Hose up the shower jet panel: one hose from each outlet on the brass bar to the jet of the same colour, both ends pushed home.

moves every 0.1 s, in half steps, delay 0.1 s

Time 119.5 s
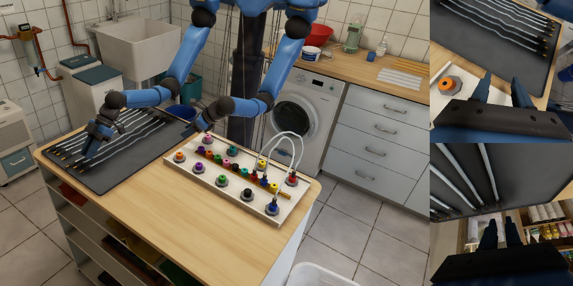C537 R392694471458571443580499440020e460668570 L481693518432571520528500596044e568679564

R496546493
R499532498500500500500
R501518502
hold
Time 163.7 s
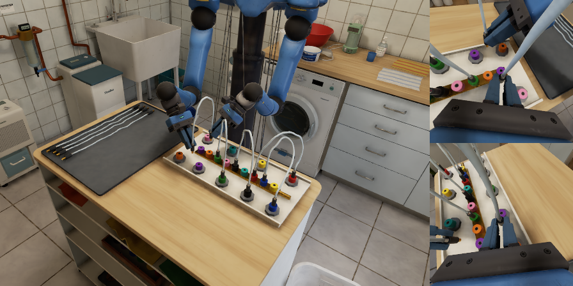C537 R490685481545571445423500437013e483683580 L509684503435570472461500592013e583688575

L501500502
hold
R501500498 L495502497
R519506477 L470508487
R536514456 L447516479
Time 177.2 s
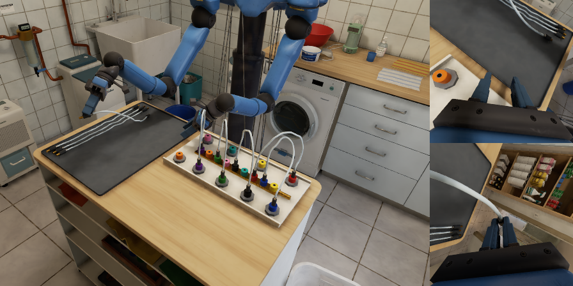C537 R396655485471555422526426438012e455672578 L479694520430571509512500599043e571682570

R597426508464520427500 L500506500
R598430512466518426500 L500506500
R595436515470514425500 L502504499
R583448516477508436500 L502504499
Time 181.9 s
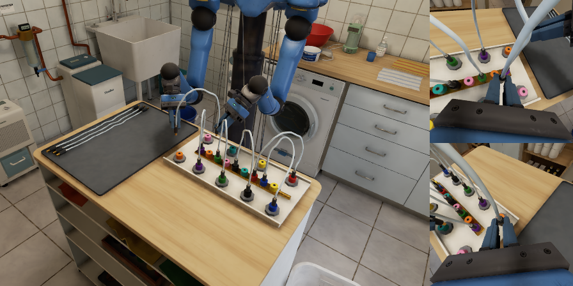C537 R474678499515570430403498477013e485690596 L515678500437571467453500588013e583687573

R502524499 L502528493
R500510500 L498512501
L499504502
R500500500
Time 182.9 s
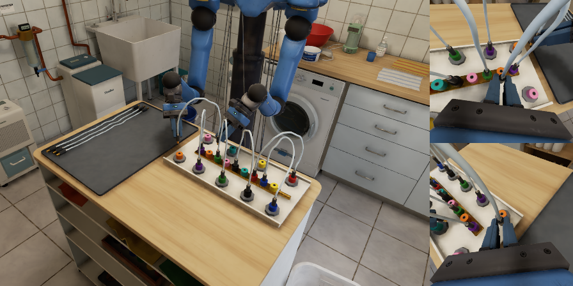C537 R476685496516571431403500477013e487691598 L514685497439570464449500586013e584688575

R506520474 L478520485
R502516491 L493516496
R502512501 L499512502
R501514504 L501516504
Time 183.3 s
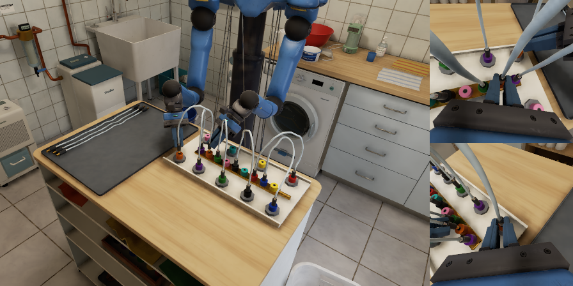C537 R477690488517571432403501477013e487689595 L508690492439570464449500586013e581687573

R500518500 L500518500
R500520500 L500520500
R500520500 L500520500
hold
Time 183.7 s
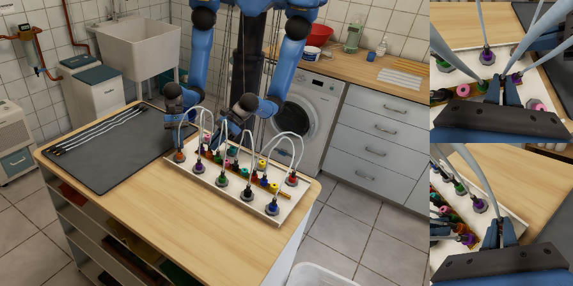C537 R477692489517570430403501477013e487690597 L508693493438569463449501586013e582688574

R500514500
hold
R500514500504500501500
hold
hold
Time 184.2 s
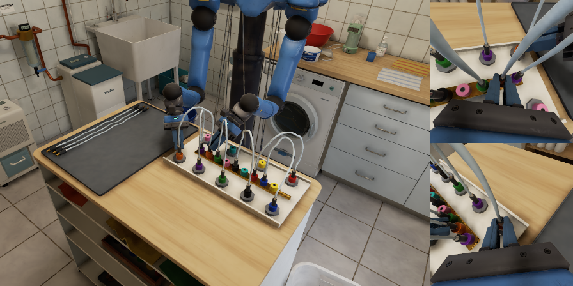C537 R477693489516569430403500478013e488690597 L508693493438569463449501586013e583688575

R500514500506500498510 L500512500503500497510
R500514500506500498508 L500512500503500497508
hold
L498506499
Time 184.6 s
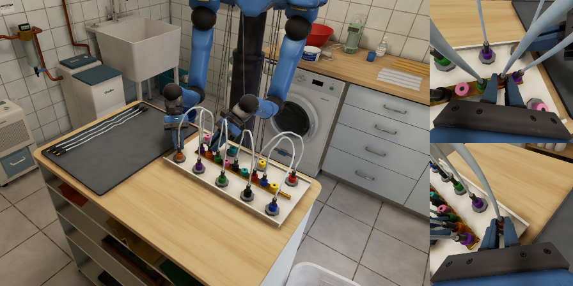C537 R477694489517570431403501478022e488690597 L508694493439570463449500586023e583688575

hold
hold
hold
hold
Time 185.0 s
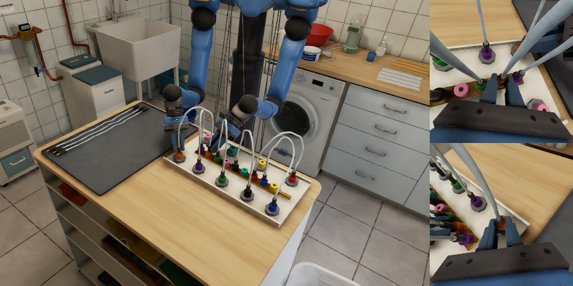C537 R477695489517571431403501478021e488690597 L508695493439570464449500586021e583688575

hold
hold
hold
hold
R505468486 L490468494
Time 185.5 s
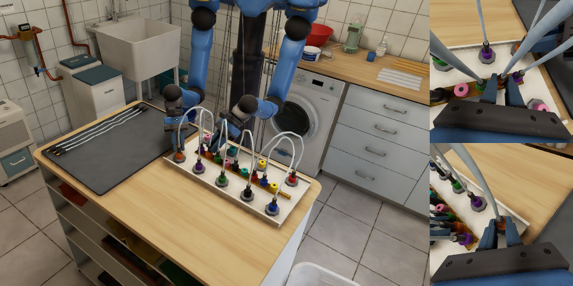C537 R477695489517571431403501478021e488690597 L508695493439570464449500586021e583688575

R506440476499500502487 L481442489500500500488
R504458483 L485458489
R500488494
hold
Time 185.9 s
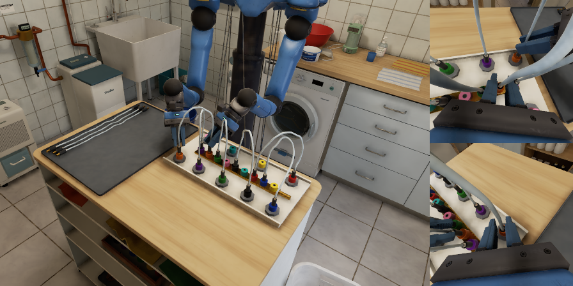C537 R478687486516571431403500478021e487688591 L505687491439570463449500586021e579685570

hold
L501498502
hold
L500498500500500500497
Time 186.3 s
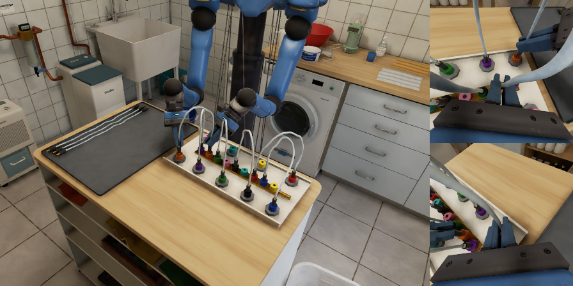C537 R478687485516571431403500478009e486688591 L505687491439570464449500586010e579685570

L500498500500500500507
hold
L501498502
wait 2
R501508502 L500506500
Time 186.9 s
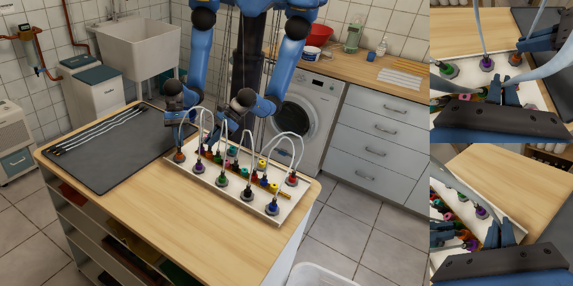C537 R478687485516571431403500478009e486688591 L505687491439570464449500586010e579685570

R501516502502500499500 L500516500501500498500
R501526502506500498500 L500526500503500497500
R499536498508500498500 L498536499505500497500
R499538496 L499536498
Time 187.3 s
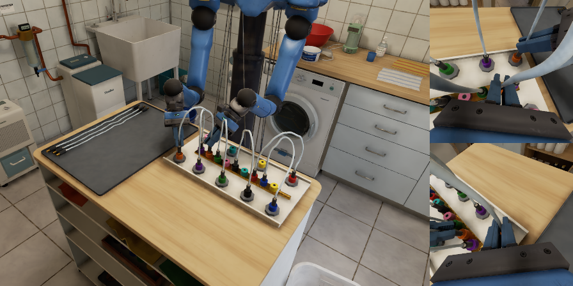C537 R478687485516570431403500478009e487688591 L505687491439570463449500586010e579685570

L499534498
hold
hold
hold
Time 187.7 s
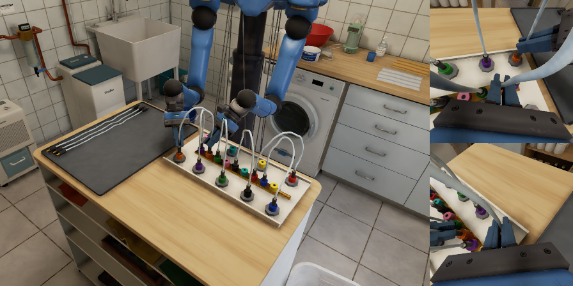C537 R478687486516570430403500478009e487688591 L505688491438569463449500586010e579685570

R498544494510500497500 L499538498509502494500
R500554492512500497500 L501546496510502491500
R498556494514500498500 L503550497510500491500
R498554499 L503554497
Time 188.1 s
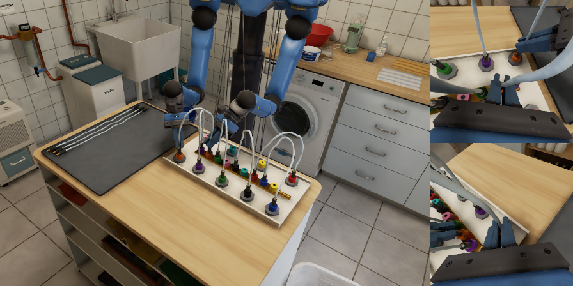C537 R478689485516570431402501478009e486688591 L505689491438570464449500586010e579685570

R497558497 L504558499
R497556495 L502556499
R497546497512500499500 L502546499
R498532499510500499500 L502534499510500491500
